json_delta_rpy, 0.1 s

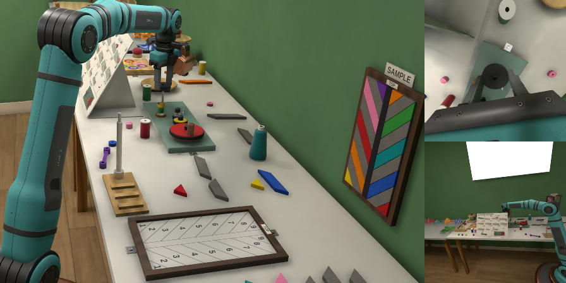R 703 399 105, 0 0 -100, 95 32 0, 52. Base. Camera -262 -1081 690, 58 71 -41, 79 -60 8

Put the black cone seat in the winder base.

{"arm": {"position": {"x": 0.1, "y": -0.2, "z": -2.8}, "rotation": {"roll": -0.3, "pitch": 0.0, "yaw": 0.0}, "grip": 0.38}}
